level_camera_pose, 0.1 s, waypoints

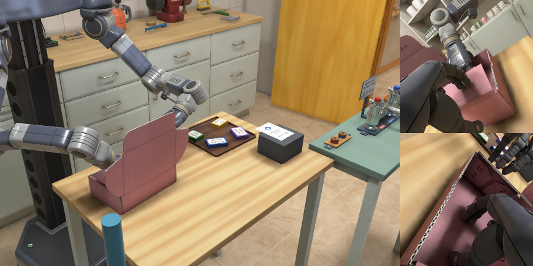R -222 723 972, 4 100 -3, 67 -1 75, 57, tips 15 11 124, 24 83 125, 6 83 125, -10 40 66, -21 39 59. L -136 657 1095, -27 89 -38, 52 47 72, 64, tips 15 -7 124, 24 -85 125, 6 -87 125, -10 -40 66, -21 -39 59. Base. Camera 741, 0 48 88, 100 -1 0
R445681493504600497567499575057t500500500i500500500m500500500r500500500l500500500 L466664524473589462552547572064t500500500i500500500m500500500r500500500l500500500 B500500500

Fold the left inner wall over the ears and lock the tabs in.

R444686493504600497567500574061t501501500i500510500 L466666522476592469556539573064i500499500m500499500l500500501
